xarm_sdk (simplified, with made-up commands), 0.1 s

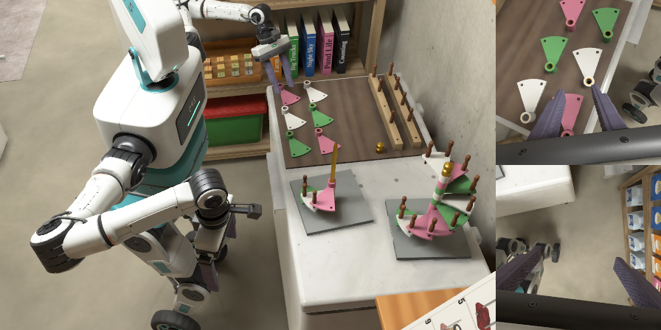R 338 -380 254, 0 0 -100, 0 -100 0, 128. L 308 408 93, 37 -31 -88, -65 -76 -1, 46. Base. Camera 603 -910 1248, -21 62 -76, 96 26 -6
right.set_servo_cartesian([337.9, -379.5, 254.2, -180.0, 0.0, 0.0])
right.set_gripper_position(850)
left.set_servo_cartesian([308.0, 408.4, 93.3, -179.5, -28.8, -41.1])
left.set_gripper_position(308)
base.move(0.0, 0.0, 0.0)

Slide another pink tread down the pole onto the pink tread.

right.set_servo_cartesian([338.1, -379.6, 254.2, -180.0, 0.0, 0.0])
left.set_servo_cartesian([288.3, 455.6, 84.4, -179.7, -27.0, -39.0])
left.set_gripper_position(328)
